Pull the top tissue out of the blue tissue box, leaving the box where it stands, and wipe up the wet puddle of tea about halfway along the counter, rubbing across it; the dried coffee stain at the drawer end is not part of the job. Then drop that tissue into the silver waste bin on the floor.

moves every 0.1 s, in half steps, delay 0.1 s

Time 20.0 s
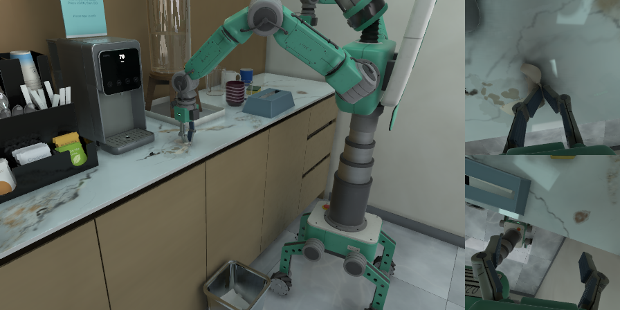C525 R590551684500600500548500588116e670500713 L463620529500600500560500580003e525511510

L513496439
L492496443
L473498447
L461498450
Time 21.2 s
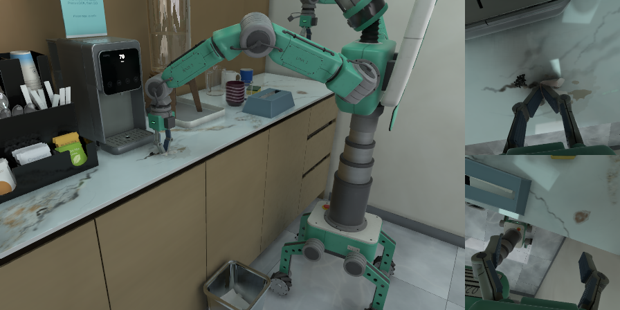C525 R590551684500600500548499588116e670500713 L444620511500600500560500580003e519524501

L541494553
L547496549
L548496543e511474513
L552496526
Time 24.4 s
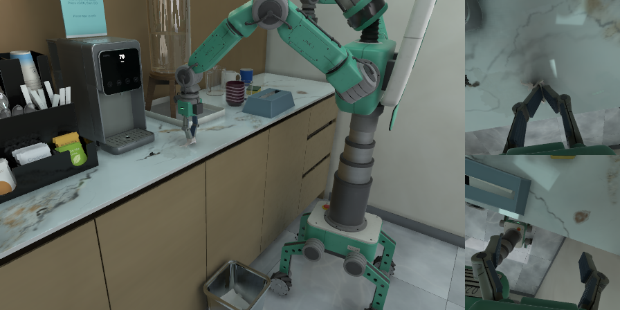C525 R590551684501600500548500588116e670500713 L465612531500600500560500580003e528506509

L541428474
L563444460
L582468448
L591486441
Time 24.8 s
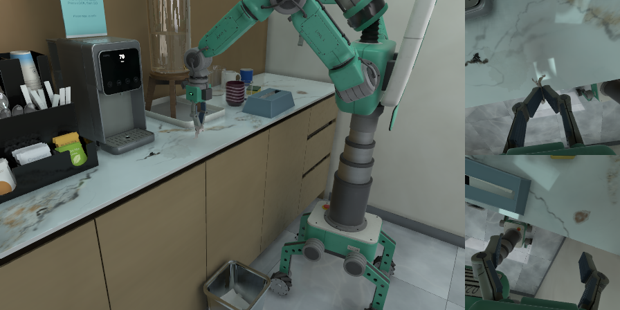C525 R590551684501600500548500588116e670500713 L473600526499600500560500580003e539496503

L595496440
L595500440
L595506440
L592518443
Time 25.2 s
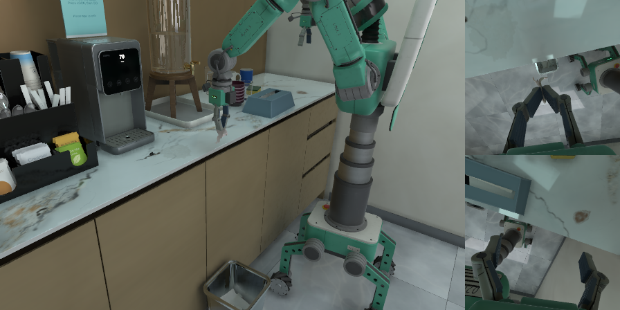C525 R590551684501600500548500588116e670500713 L495599512499600501560500580003e553487494

L581544452500500500500
L564570465e485510486
L538592480502500502500
L517602494502500504500
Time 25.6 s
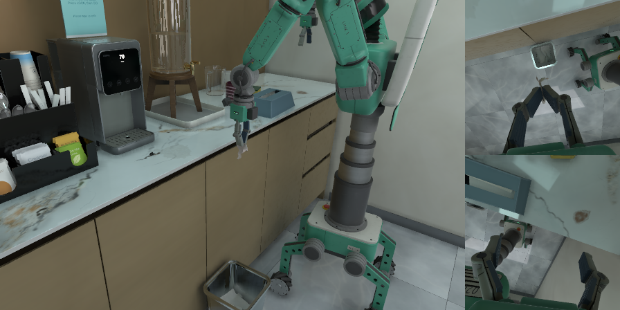C525 R591551684500600500548500588116e670500713 L511611503499600501560500580003e558486489

L506608501502498504500
L504606504504498504500
L504606504504500504500
L502606504503500506500
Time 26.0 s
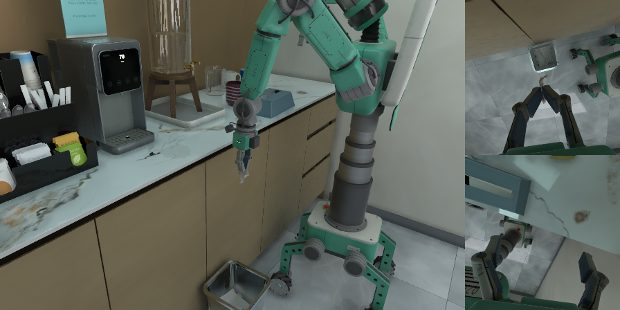C525 R590551684500600500548500588116e670500713 L512632503497600503559500580003e540497494

L502608504
L502606504504500504500
L504606504504500504500
L504606504503500506500
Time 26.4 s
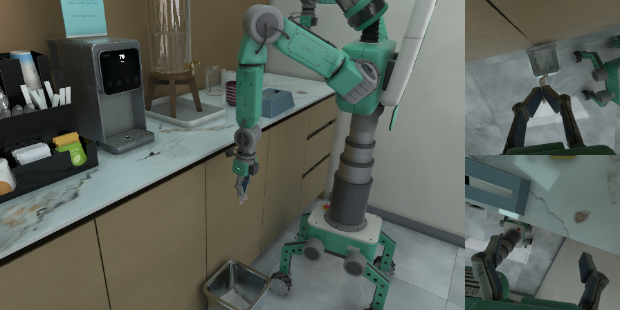C525 R590551684500600500548500588116e670500713 L512659504494600505560500580003e522517501

L502606504
L502606504504500504500
L504606504504500504500
L504606504504500504500
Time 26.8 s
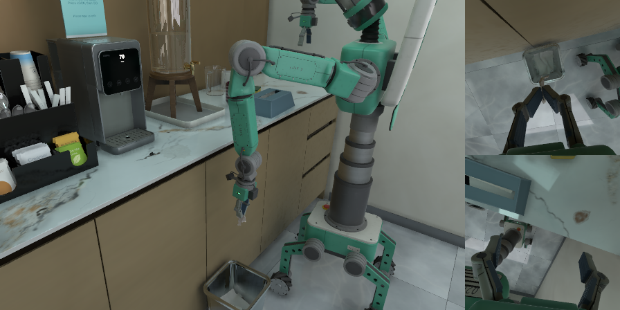C525 R590551684500600500548500588116e670500713 L512683505491599507560500580003e512541506

L502606504504500504500
L502606504503500506500
L502604504
L502604504502500504500
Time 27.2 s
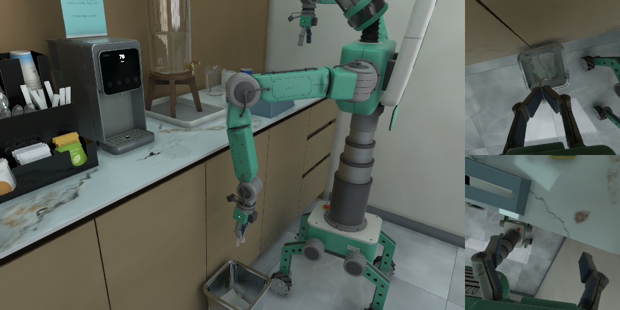C525 R590551684500600500548500588116e670500713 L512706506488599509560500580003e510566507

L502606504504500504500
L504606504504500504500
L504602504504500504500
L502594504504500504500
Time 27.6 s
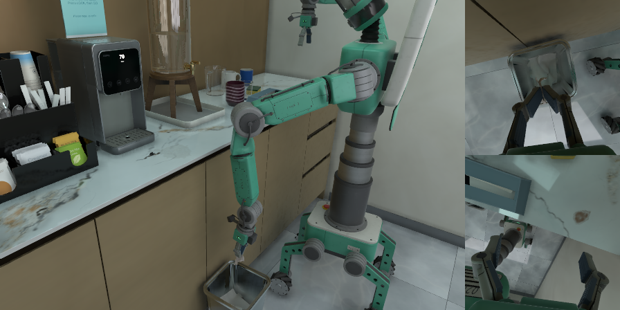C525 R590551684500600500548500588116e670500713 L512730507486598511560500580003e515589506

L502574504502500504500
L502552502
L502526502
hold
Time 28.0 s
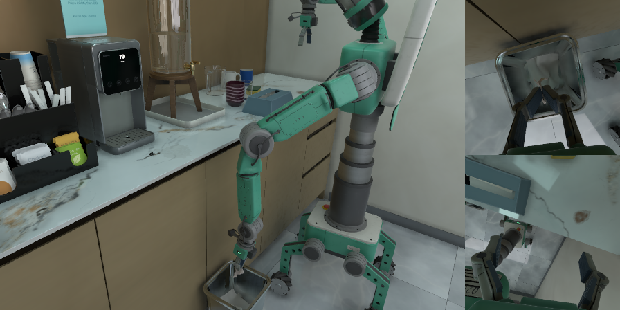C525 R590551684500600500548500588116e670500713 L512745507484598512560500580003e523607505

hold
hold
hold
hold
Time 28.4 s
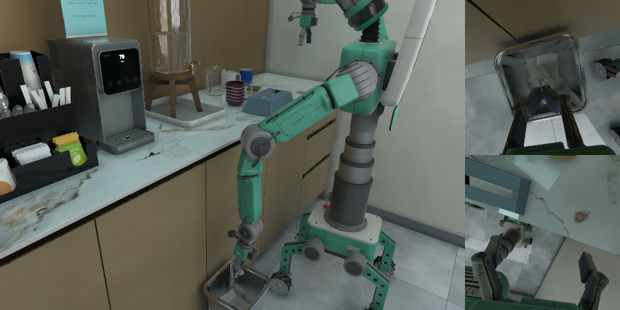C525 R590551684500600500548500588116e670500713 L512746507484598512560500580003e524608504

hold
hold
hold
hold
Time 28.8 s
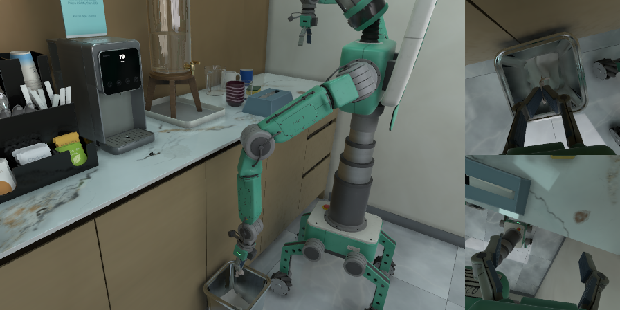C525 R590551684500600500548500588116e670500713 L512746507484598512560500580003e524608504

L500496500500500500540
L500496500500500500540
L500496500500498502540
L502498500500498502540
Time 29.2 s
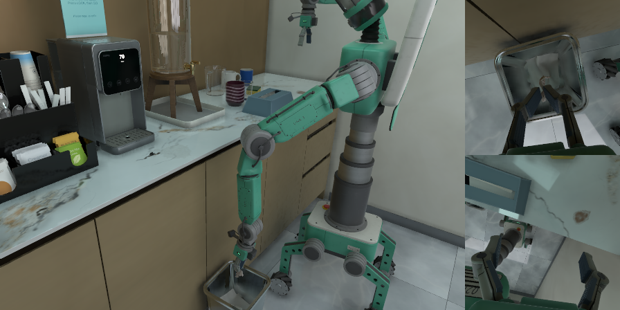C525 R590551684500600500548500588116e670500713 L512746507484598512560500580016e524608504

L502498502500500500532
hold
hold
hold
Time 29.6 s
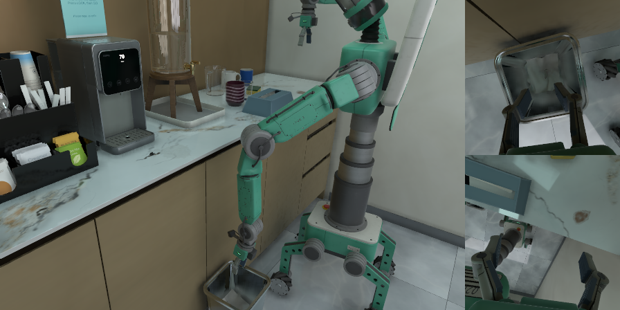C525 R590551684500600500548500588116e670500713 L512746507484598512560500580043e524608505

hold
hold
hold
hold
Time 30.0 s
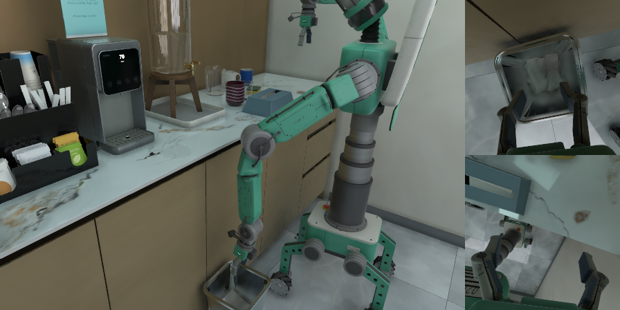C525 R590551684500600500548500588116e670500713 L512746507484598512560500580060e524608505

hold
hold
L502474498
L504450496
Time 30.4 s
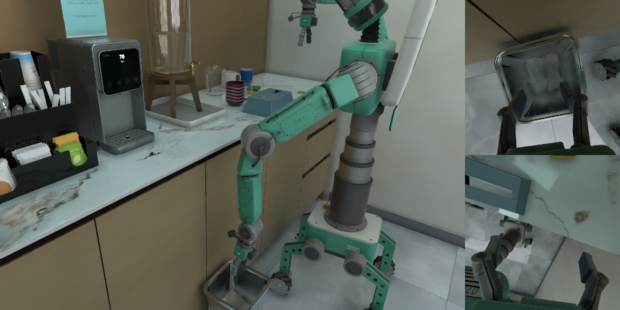C525 R590551684500600500548500588116e670500713 L512745507484598512560500580060e524608505

L504428496
L508418497
L509408495
L509406495
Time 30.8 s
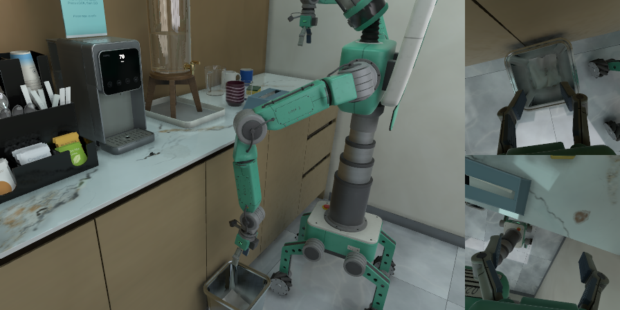C525 R590551684501600500548500588116e670500713 L513730506483598512560500580060e517595506

L509410495
L506418497
L506434497
L504452498
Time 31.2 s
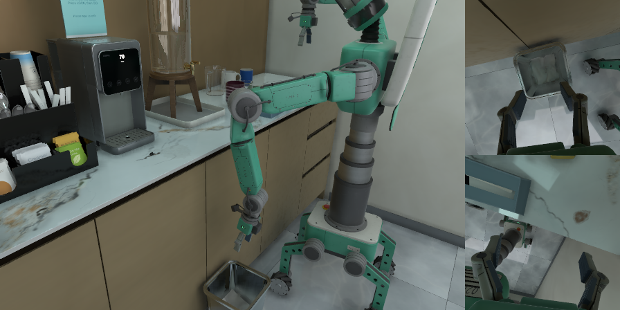C525 R590551684501600500548500588116e670500713 L515714505483598512559500580060e512577506

L504474500
hold
hold
hold
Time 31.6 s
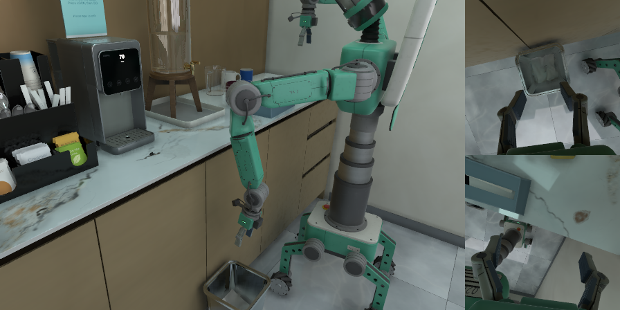C525 R590551684500600500548500588116e670500713 L515708505483598512560500580060e511572505

hold
hold
hold
hold
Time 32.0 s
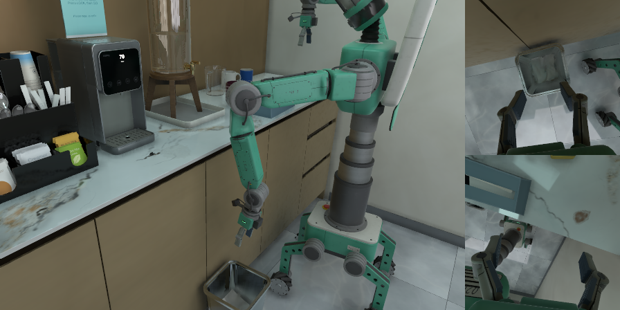C525 R590551684500600500548500588116e670500713 L515708505484598512560500580060e511572505

hold
hold
hold
hold
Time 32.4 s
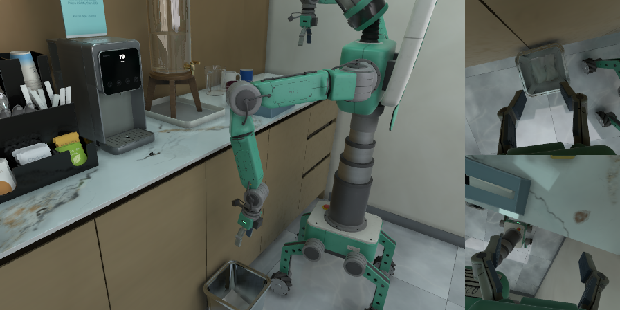C525 R590551684500600500548500588116e670500713 L515708505484598512560500580060e511572505

hold
hold
hold
hold
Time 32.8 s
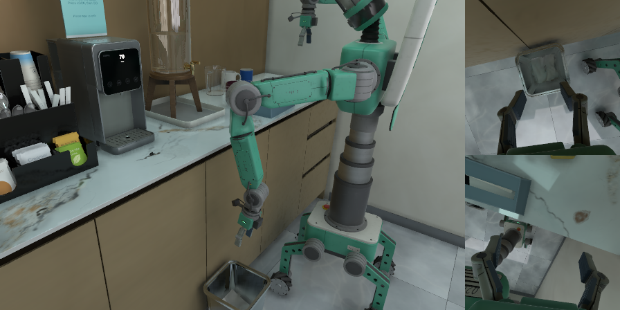C525 R590551684500600500548500588116e670500713 L515708505484598512560500580060e511572505

hold
hold
hold
hold
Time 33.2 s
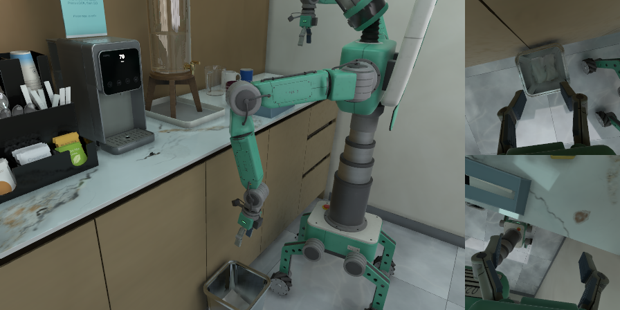C525 R590551684500600500548500588116e670500713 L515708505484598512560500580060e511572505

done
